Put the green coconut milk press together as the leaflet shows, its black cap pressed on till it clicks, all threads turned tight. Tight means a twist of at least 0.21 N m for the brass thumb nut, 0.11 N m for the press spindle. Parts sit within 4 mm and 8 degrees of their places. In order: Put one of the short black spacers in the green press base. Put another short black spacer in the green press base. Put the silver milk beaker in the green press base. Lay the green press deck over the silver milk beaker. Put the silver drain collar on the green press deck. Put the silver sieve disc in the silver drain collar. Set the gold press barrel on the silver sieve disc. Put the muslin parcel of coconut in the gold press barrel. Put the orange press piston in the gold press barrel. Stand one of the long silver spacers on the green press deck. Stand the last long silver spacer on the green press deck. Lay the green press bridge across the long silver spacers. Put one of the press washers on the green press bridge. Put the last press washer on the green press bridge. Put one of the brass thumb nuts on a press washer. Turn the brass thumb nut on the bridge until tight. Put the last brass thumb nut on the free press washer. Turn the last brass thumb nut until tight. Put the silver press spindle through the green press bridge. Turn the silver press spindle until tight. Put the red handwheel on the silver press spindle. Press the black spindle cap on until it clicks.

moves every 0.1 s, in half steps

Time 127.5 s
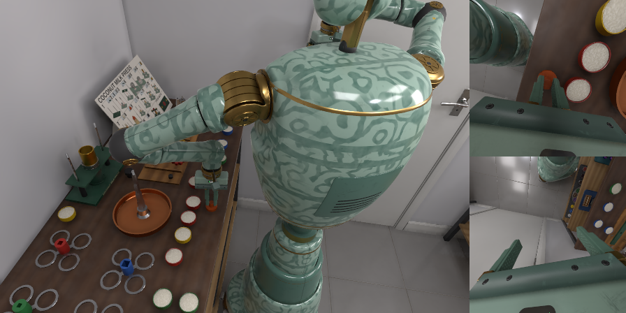C542 R586627516500600500404500474110e656573497 L487717422499598481400500502017e436627395

L498498499
hold
hold
hold
L500486500
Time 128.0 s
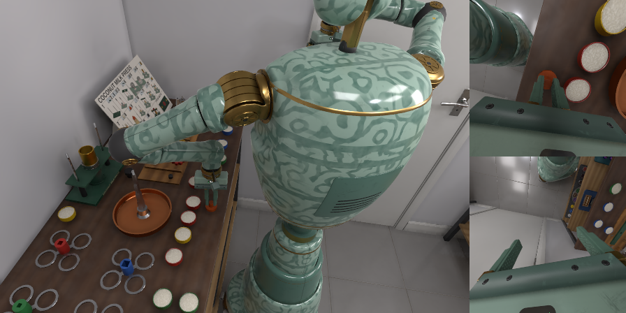C542 R586627516500600500404500474110e656573497 L487717422499598481400500502016e436627395

L499472502
L489454504
L475444506500502500500
L453442512498506499500
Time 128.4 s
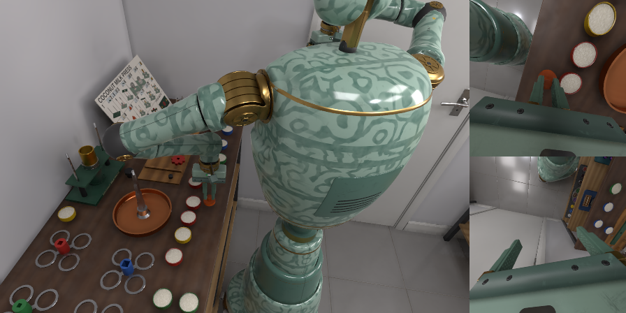C542 R586627516500600500404500474110e656573497 L485709422500598482400500503016e433621393

L433446519498508499500
L413454524500508500500
L402462525500510500500
L398466527500512500500
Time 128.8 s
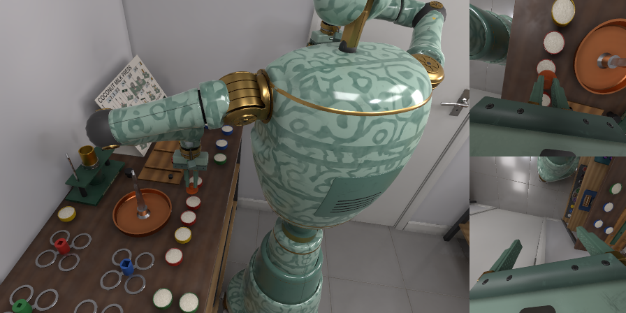C542 R586627516500600500404500474110e656573497 L467698427499598481400501509016e429608388

L397468529500512503500
L396468531500512503500
L395468528500512500500
L395468528500512500500
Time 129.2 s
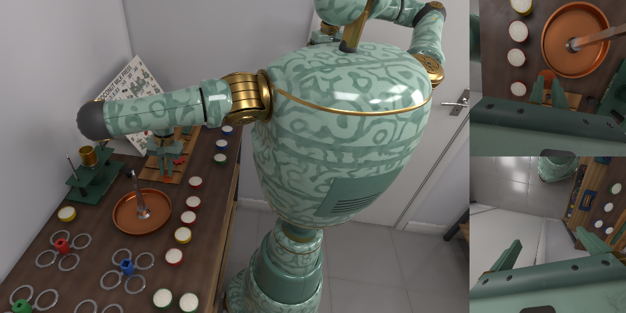C542 R586627516500600500404500474110e656573497 L448692433497598482401500517016e429600384

L397468529500512500500
L397466529502512501500
L397468529500512503500
L397468529500512503500
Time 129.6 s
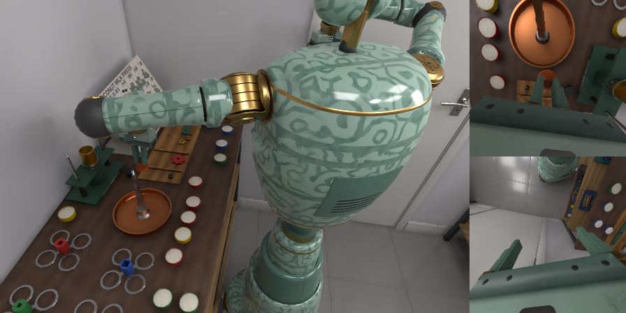C542 R586627516500600500404500474110e656573497 L425685439497598482403501525016e428598385

L397468529499512502500
L395468528499512502500
L397468529500512503500
L396468531500512503500
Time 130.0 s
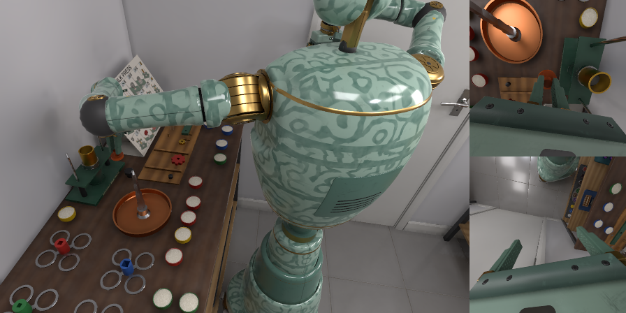C542 R586627516500600500404500474110e656573497 L403679445495598482406502534016e428602392

L397470529500512503500e502518562
L406476526500512503500
L419480523500510503500
L441488518500506503500
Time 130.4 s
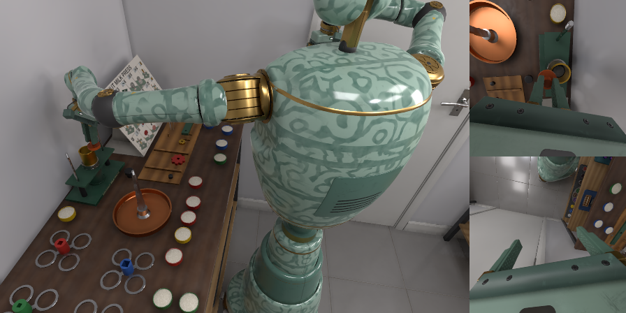C542 R586627516500600500404500474110e656573497 L380672452494598484409502542016e429606406

L461494511500504503500
L481496505
hold
L500500500
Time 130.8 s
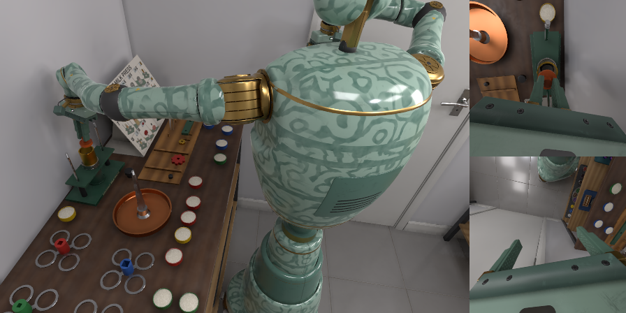C542 R586627516500600500404500474110e656573497 L375671454493598484410501544016e431606413

hold
hold
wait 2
L499502494
L497504490499502502500
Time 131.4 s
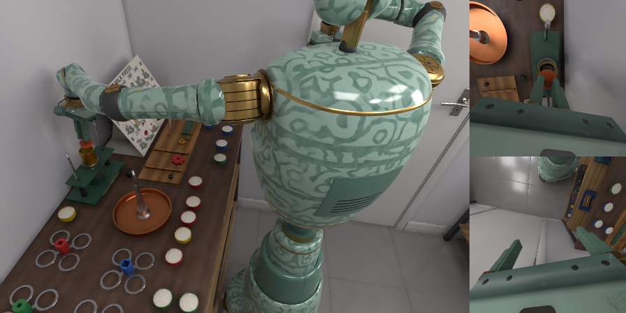C542 R586627516500600500404500474110e656573497 L375672453493598484410500544016e431607413

L495508486
L495510486
L496512492
L500514497
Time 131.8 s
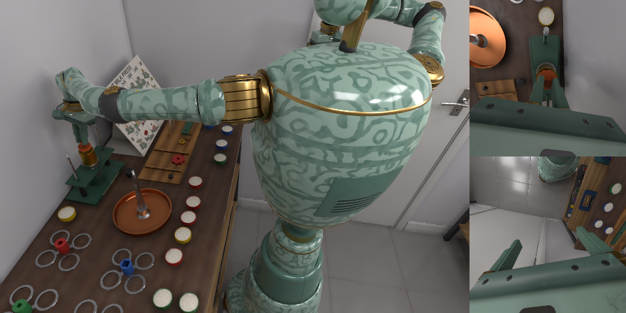C542 R586627516500600500404500474110e656573497 L374674451492598483410500545016e431607411

L502514501
L500510500
L500508500
L501506498
